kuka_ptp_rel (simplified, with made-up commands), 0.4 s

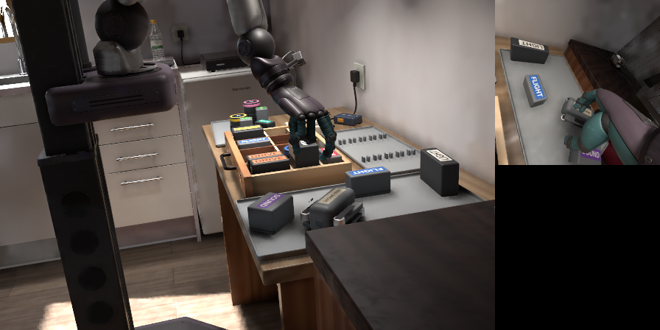R joints 16 40 -17 128 23 -21 8, 389 -240 889, -1 -1 -100, 55 -84 0, 56, tips 15 11 125, 24 82 126, 7 82 126, -10 40 66, -21 39 59. Torso joints 749. Base. Camera 68 -1181 1195, 19 93 -31, 97 -23 -10

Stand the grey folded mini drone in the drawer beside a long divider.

PTP_REL {A1 15.05, A2 5.79, A3 6.59, A4 -8.96, A5 -15.97, A6 1.31, A7 0.54}
GRIP(55.7)
